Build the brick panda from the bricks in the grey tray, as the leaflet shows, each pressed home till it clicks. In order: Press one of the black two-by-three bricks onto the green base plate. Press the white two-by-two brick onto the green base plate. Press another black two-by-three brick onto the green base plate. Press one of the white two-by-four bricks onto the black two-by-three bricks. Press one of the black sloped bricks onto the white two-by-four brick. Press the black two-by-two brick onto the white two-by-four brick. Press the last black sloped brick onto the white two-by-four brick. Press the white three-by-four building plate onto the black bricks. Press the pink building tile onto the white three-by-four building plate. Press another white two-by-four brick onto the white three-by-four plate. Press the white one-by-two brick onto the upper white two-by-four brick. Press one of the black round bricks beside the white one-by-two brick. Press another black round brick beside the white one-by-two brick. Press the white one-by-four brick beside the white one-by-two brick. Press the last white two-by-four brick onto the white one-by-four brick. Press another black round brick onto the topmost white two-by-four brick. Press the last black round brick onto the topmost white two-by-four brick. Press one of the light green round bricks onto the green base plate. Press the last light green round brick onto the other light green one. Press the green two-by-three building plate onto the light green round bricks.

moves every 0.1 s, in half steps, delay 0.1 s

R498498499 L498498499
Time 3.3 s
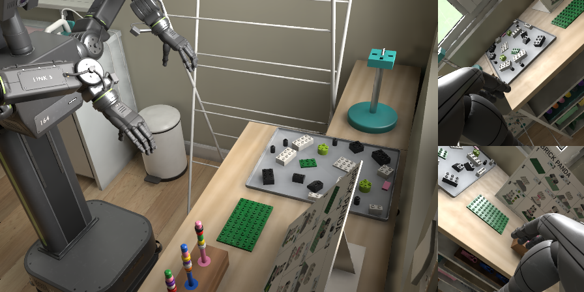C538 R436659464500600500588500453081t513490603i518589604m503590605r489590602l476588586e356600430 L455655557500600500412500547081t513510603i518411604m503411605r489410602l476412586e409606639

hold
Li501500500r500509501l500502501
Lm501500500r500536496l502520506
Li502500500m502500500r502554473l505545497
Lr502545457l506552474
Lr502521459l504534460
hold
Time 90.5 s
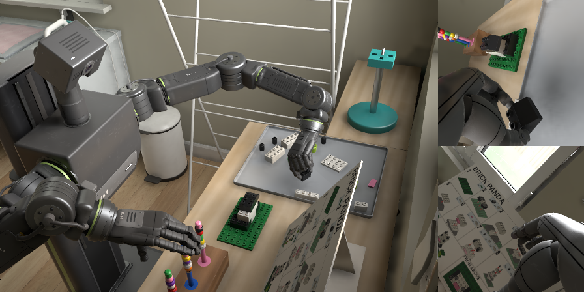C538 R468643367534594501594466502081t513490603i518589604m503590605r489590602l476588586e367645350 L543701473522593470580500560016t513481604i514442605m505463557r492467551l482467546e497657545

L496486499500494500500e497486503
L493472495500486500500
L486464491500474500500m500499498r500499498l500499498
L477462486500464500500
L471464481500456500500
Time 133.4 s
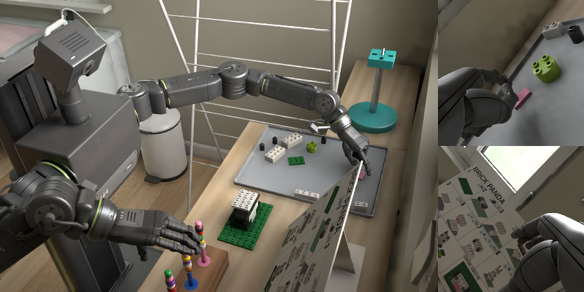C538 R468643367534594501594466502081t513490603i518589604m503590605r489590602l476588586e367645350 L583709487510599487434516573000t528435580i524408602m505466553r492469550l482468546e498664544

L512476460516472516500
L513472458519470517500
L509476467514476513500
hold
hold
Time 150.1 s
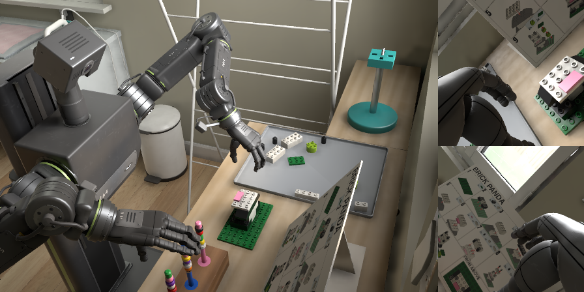C538 R468643367534594501594466502081t513490603i518589604m503590605r489590602l476588586e367645350 L505685471498600500415498553054t513495605i520429605m505428605r492466555l482467550e483632559

L570528622504518501500t500493500i500502500m500502500e449588590
L569536619504518501500t500500499i500498500m500498501r500500501l500500501e450588576
L565546616504516501500t500499500i500498500e454582560
L556556600504514501500t500501500m500499500e461566544
L543564578504512499500e471546528
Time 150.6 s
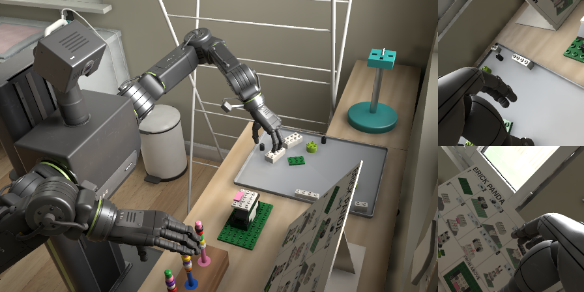C538 R468643367534594501594466502081t513490603i518589604m503590605r489590602l476588586e367645350 L520692497496600502423496563050t513492604i520430605m505429605r492466556l482467550e472651579

L527560550503510499500e484532516
L512550525
L503532510
L499516502
hold
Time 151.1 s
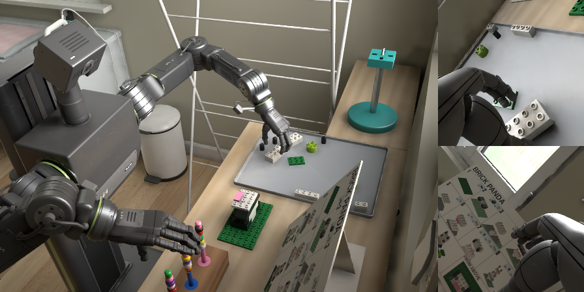C538 R468643367534594501594466502081t513490603i518589604m503590605r489590602l476588586e367645350 L526703508496600503427495568051t513492605i520429605m505429605r492466556l482467550e468658583

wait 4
L498498499
hold
hold
L498500499i500501500
L499508502t500495500i500505500m500505500
L499518502
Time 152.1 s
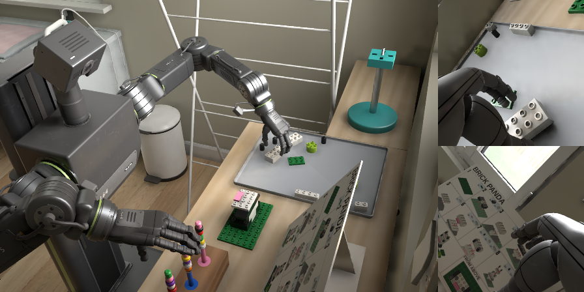C538 R468643367534594501594466502081t513490603i518589604m503590605r489590602l476588586e367645350 L526704507496600504427495568051t513492605i520429605m505429605r492466556l482467550e468658583

L501524504i500505500m500505500
L499524502t500496500i500505500m500505500
Lt500496500i500505500m500505500
Lt500496500i500505500m500505500
Lt500496500i500505500m500505500
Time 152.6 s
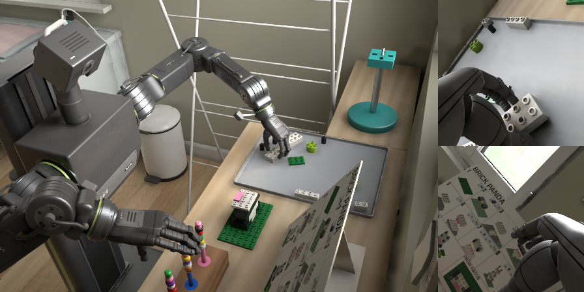C538 R468643367534594501594466502081t513490603i518589604m503590605r489590602l476588586e367645350 L527708508496600504427495568035t513486605i520438605m505437605r492466556l482467550e468659583

Lt500496500i500505500m500505500
Lt500495500i500505500m500505500
Lt500499500i500501500m500501500
L499486502t500491498i500503499m500503499r500500499l500500499
L499472502t501483496i499507498m500507497r500500497l500500498
L499456502t502478493i499510497m499510496l501500498
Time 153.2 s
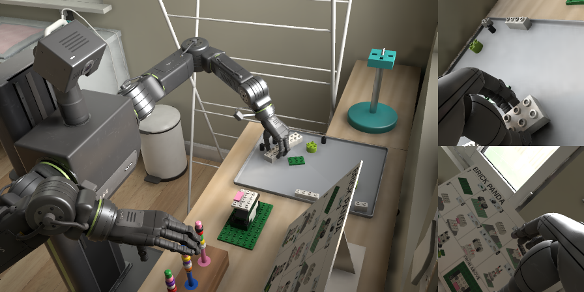C538 R468643367534594501594466502081t513490603i518589604m503590605r489590602l476588586e367645350 L527708508496600504427495568029t513483605i520442605m505441606r492466556l482467550e468659583

L498452499t502479494l501500498
L498462499t502479494i499512497m499511496r500500498l501499498
Lr500500498
Lm500511496r500500498l500500498
hold
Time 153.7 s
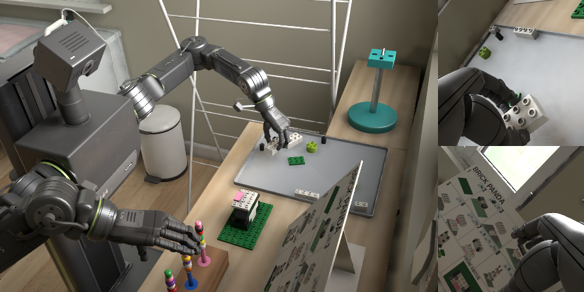C538 R468643367534594501594466502081t513490603i518589604m503590605r489590602l476588586e367645350 L527700508496600504427495568026t513481604i520442605m505442605r492466552l483466547e468658583

Lr500500498l500500498
L498496499
L497486497
L494472492500498500500i498511497r500499498l500499498
L488452473500494500500
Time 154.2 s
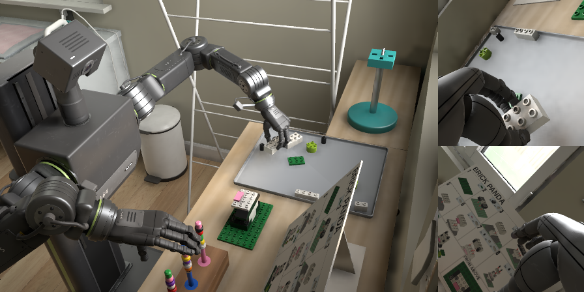C538 R468643367534594501594466502081t513490603i518589604m503590605r489590602l476588586e367645350 L527700507496600504427495568026t513481604i520443605m505442605r492466550l482466545e468658583

L479440450500490500500
L470438422498486499500
L462444402498484499500r500499499e548436447
L456454389498484499500
L454462384499482497500
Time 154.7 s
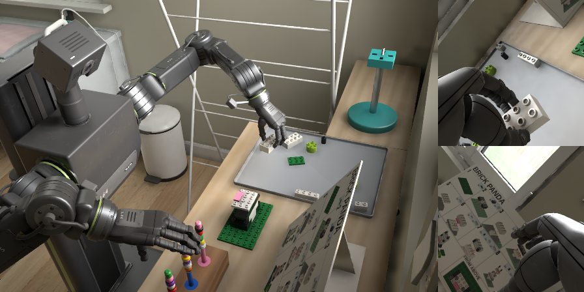C538 R468643367534594501594466502081t513490603i518589604m503590605r489590602l476588586e367645350 L522688493496600503421495561026t513481604i520443605m505442605r492465548l482465543e474651577

L452470384499482497500
L452478382498482499500e551428397
L453484380498482499500e546430387
L453492380498482499500e541436377
L452498382498484499500e534444372
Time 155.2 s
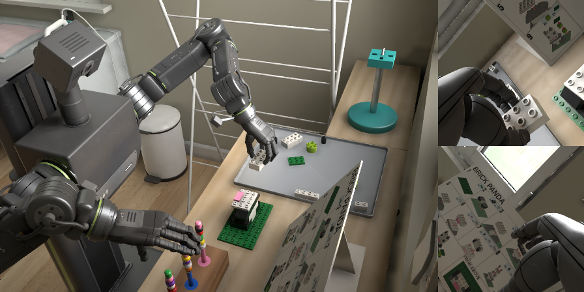C538 R468643367534594501594466502081t513490603i518589604m503590605r489590602l476588586e367645350 L513683471497600502414496551026t513481604i520443605m505442605r492465547l482465543e485635558

L454506389498484499500e517440372
L463516407498488499500e508452386
L470524428499490497500
L482528460
L491528482
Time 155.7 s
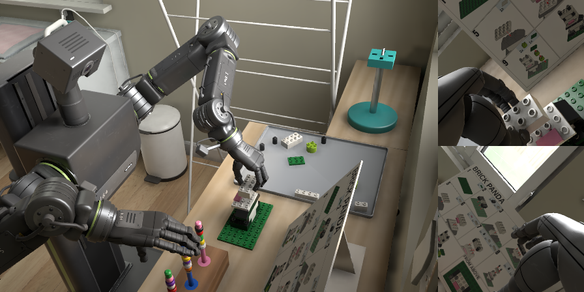C538 R468643367534594501594466502081t513490603i518589604m503590605r489590602l476588586e367645350 L504685448497600502409497542026t513481604i520443605m505442605r492465547l482465543e490624532

L497522497
L499516502497500501500
hold
hold
hold
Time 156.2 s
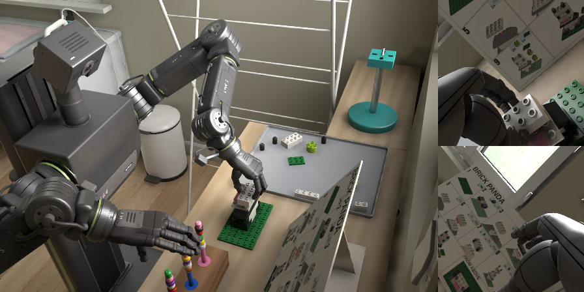C538 R468643367534594501594466502081t513490603i518589604m503590605r489590602l476588586e367645350 L503689445497600501409497541026t513481604i520443605m505442605r492465547l482465543e491625528

hold
hold
hold
L499500504
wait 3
L498502506
L495504507498500499500
hold
L497504503
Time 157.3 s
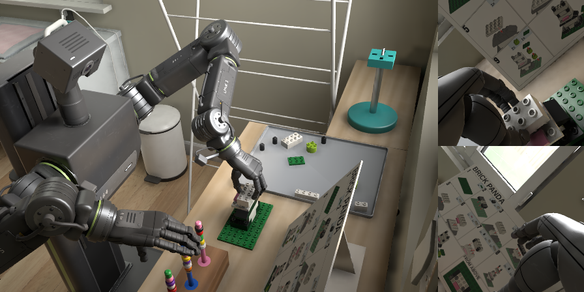C538 R468643367534594501594466502081t513490603i518589604m503590605r489590602l476588586e367645350 L503690446497600501409497541026t513481604i520443605m505442605r492465547l482465543e491625529

L499506502
L499508502
L499508502
L499508504
hold
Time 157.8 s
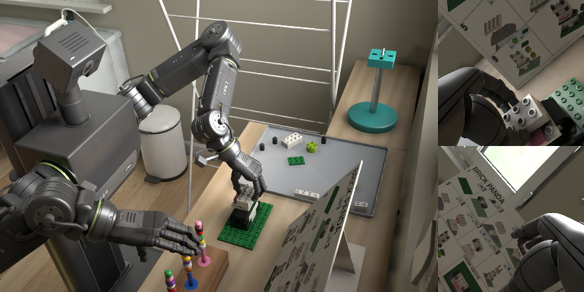C538 R468643367534594501594466502081t513490603i518589604m503590605r489590602l476588586e367645350 L503691446498600500409498541026t513481604i520443605m505442605r492465547l482465543e491626529

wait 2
L499508502t503469488i498517494m500515494
L499510502t504462483i498521493m499519492
L499514502t504461482i497521492
L499520502i497521492m499520492r499499499
L499522504t505461482
L501526504
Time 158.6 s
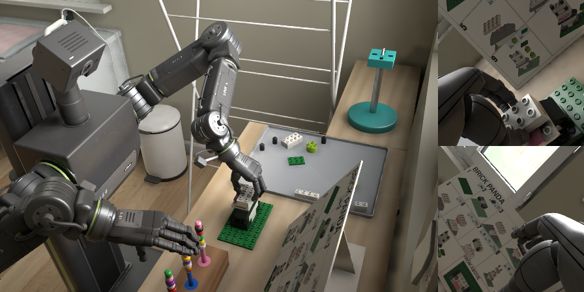C538 R467643367534594501594466502081t513490603i518589604m503590605r489590602l476588586e367645350 L503692446498600500409498541025t512480604i519443605m506443605r492464547l482465543e492626529

hold
hold
hold
L499510502t502478493i499511497m498510496
L499502504t501500500i500501500m500501500
Lt500501500i500499500m500499500
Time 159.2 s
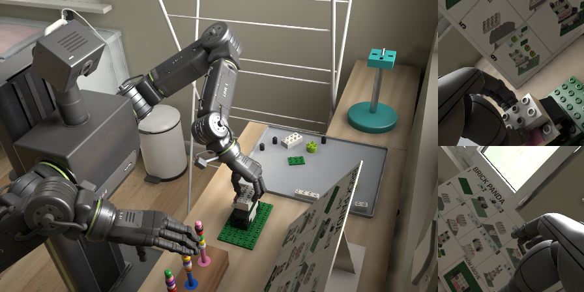C538 R467643367534594501594466502081t513490603i518589604m503590605r489590602l476588586e367645350 L503693446498600500409498541025t513481604i520443605m507443605r491464547l482465543e492627529

L497502503t500501500i500498500m501498500
Lt500501500i500498500m500498500e497494497
L497498503t500502500i500497500m500498500
L499482502t500508500i500491500m500492500r500501503l500500502
L504464501m499491500l500501503
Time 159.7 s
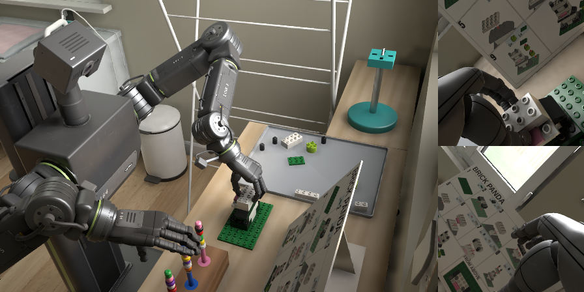C538 R468643367534594501594466502081t513490603i518589604m503590605r489590602l476588586e367645350 L503693446497600500409498541031t513483604i520440605m507440605r491464547l482465543e492626529

L526452505t500504500i500495500m499495500r500502506l500501505
L544458507501500498500t499500500i500499500r500500503
L546482508t500498500i500501500r500500503
L534508506499500497500r500500502l500500501
L518526504l500500501
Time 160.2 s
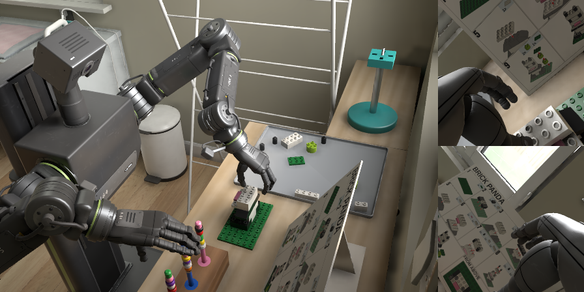C538 R468643367534594501594466502081t513490603i518589604m503590605r489590602l476588586e367645350 L509685447498600501409498541044t513489604i520433605m506433605r491465552l481466548e491625531

L506532502
L499530502r500500501l501500501e507508492
L497526501r500500501e505504491
L497526503
hold
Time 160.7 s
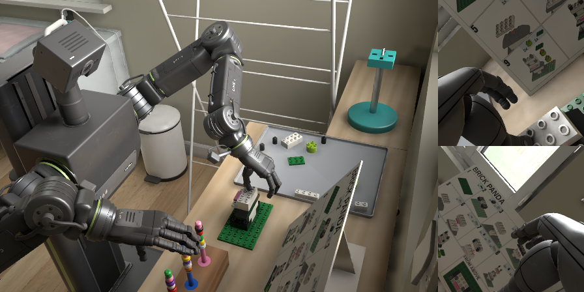C538 R467643367534594501594466502081t513490603i518589604m503590605r489590602l476588586e367645350 L511689447499600500409499541042t512488604i520433605m506433605r491466554l482466549e492627531

L501524503r500501501l500501501
hold
Lt502501502
L501520504
L501500504t503501502
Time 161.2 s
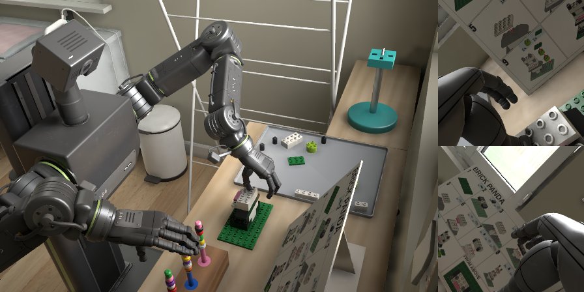C538 R467643367534594501594466502081t513490603i518589604m503590605r489590602l476588586e367645350 L511690447497600500409497541042t511487603i520433605m506433605r491466556l482467550e492627530

L501480504
L501458503
L497442501
L495452502t499500499
L497474503
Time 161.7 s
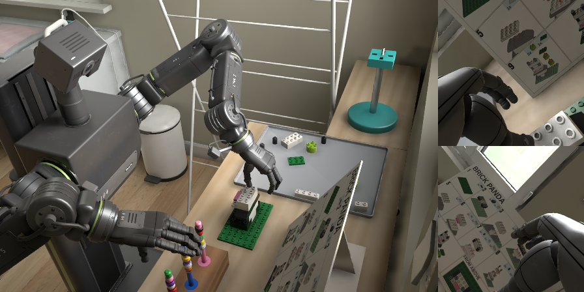C538 R468643367534594501594466502081t513490603i518589604m503590605r489590602l476588586e367645350 L511685447498600500409498541043t514488605i520433605m506433605r491466556l482468550e491625532

hold
Lt499500500
hold
hold
Lt500502500i499497501m499504499
Lt500509501i497489501m498514491
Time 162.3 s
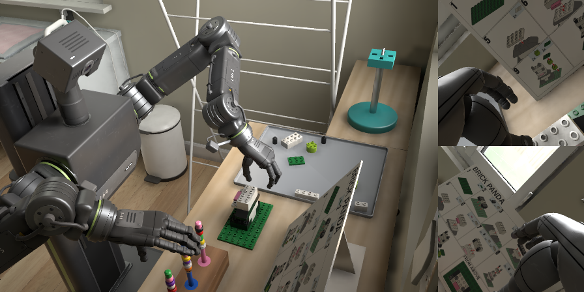C538 R468643367534594501594466502081t513490603i518589604m503590605r489590602l476588586e367645350 L511681447499600500409499541043t513488605i520433605m506433605r491466556l482468550e490624532

Lt500517500i495482500m499525476
Lt500519499i495482498m500526464
Lt500514498i495488498m502514470
Lm501506481
Lm500501493
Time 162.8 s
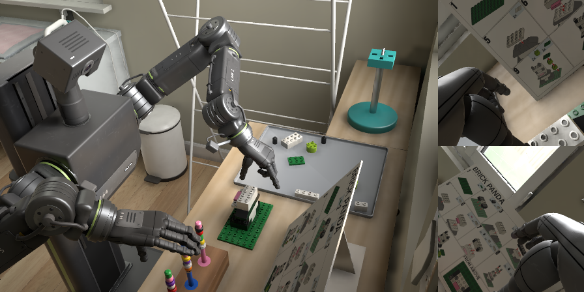C538 R468643367534594501594466502081t513490603i518589604m503590605r489590602l476588586e367645350 L511681447499600500409499541056t512506605i515414605m505461575r491466556l482468550e490624532

Li500499500m500501496
hold
Lm500500499
L504494501t500495501i500511502
L512486502t500490501i500512501
